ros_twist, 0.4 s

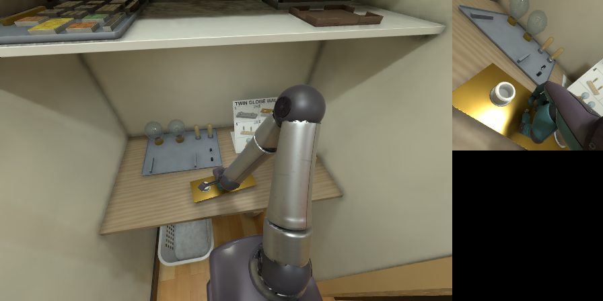R 448 113 875, 0 0 -100, 98 18 0, 9, tips 18 30 106, 18 64 108, 6 44 72, -10 41 63, -22 40 58. Base. Camera 19 142 1613, 65 -10 -75, -15 -99 0

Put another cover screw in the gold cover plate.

twist: {linear: {x: 0.002, y: -0.001, z: 0.021}, angular: {x: 0.00, y: 0.00, z: 0.02}}
gripper: {position: 0.008}
thumb: {thumb_x: 0.000, thumb_y: 0.000, thumb_z: 0.000}
index: {index_x: 0.000, index_y: 0.000, index_z: 0.000}
middle: {middle_x: 0.000, middle_y: 0.000, middle_z: 0.000}
ring: {ring_x: 0.000, ring_y: 0.000, ring_z: 0.006}
little: {little_x: 0.002, little_y: -0.003, little_z: 0.003}
cmd_vel: {linear: {x: 0.000, y: 0.000}, angular: {z: 0.000}}
